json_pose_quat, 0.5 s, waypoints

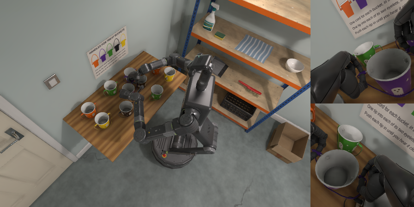R 538 -164 888, 2 18 -98, 99 -13 0, 0, tips 18 36 106, 19 54 108, 7 45 63, -10 43 56, -22 42 51. L 564 -26 885, 34 -24 -91, -92 13 -37, 0, tips 18 -37 105, 19 -56 107, 7 -45 63, -10 -43 56, -22 -41 51. Base. Camera 156 732 2143, 9 -51 -85, -96 -27 7
{"right": {"position": [0.538, -0.164, 0.888], "rotation": [0.060, -0.747, -0.658, -0.069], "gripper": 0.000, "thumb": [0.018, 0.036, 0.106], "index": [0.019, 0.054, 0.108], "middle": [0.007, 0.045, 0.063], "ring": [-0.010, 0.043, 0.056], "little": [-0.022, 0.042, 0.051]}, "left": {"position": [0.564, -0.026, 0.885], "rotation": [0.054, -0.629, 0.748, -0.203], "gripper": 0.000, "thumb": [0.018, -0.037, 0.105], "index": [0.019, -0.056, 0.107], "middle": [0.007, -0.045, 0.063], "ring": [-0.010, -0.043, 0.056], "little": [-0.022, -0.041, 0.051]}, "base": [0.000, 0.000, 0.000]}

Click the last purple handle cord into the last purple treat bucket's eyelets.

{"right": {"position": [0.553, -0.154, 0.888], "thumb": [0.019, 0.048, 0.100], "index": [0.022, 0.040, 0.096], "middle": [0.007, 0.045, 0.064], "little": [-0.021, 0.042, 0.052]}, "left": {"position": [0.579, -0.016, 0.885], "thumb": [0.020, -0.050, 0.098], "index": [0.022, -0.043, 0.100], "little": [-0.022, -0.041, 0.052]}}
